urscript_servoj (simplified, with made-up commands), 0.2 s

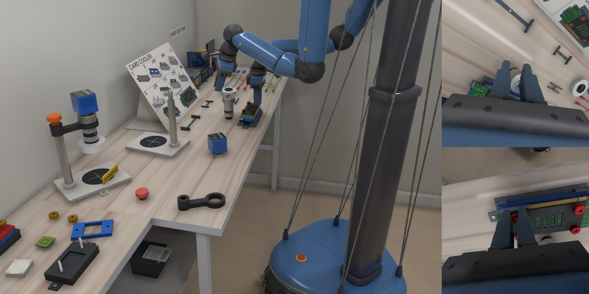R joints -49 22 66 0 -88 8, 402 150 61, 0 0 -100, -65 76 0, 12. L joints 18 -8 120 0 -92 -134, 431 330 159, 32 11 -94, 86 -45 24, 20. Torso joints 839. Base. Camera -806 1163 646, 74 -50 -45, -57 -82 -2
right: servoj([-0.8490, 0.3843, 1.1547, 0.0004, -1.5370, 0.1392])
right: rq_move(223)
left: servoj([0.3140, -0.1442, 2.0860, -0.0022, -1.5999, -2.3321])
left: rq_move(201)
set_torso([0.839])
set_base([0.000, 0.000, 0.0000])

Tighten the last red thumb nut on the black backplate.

right: servoj([-0.8494, 0.3850, 1.1528, -0.0005, -1.5360, 0.6195])
right: rq_move(255)
